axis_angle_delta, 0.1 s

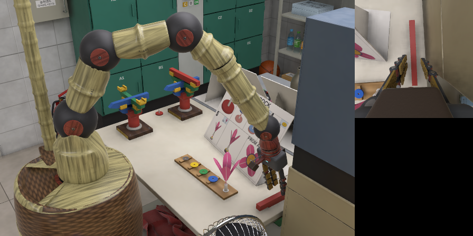R 655 -206 70, 28 3 -96, 10 -100 0, 42. Base. Camera -177 -1082 983, 40 79 -47, 88 -47 -3

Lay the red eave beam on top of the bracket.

position: 0.0 0.1 0.0
base: 0.0 0.0 0.0
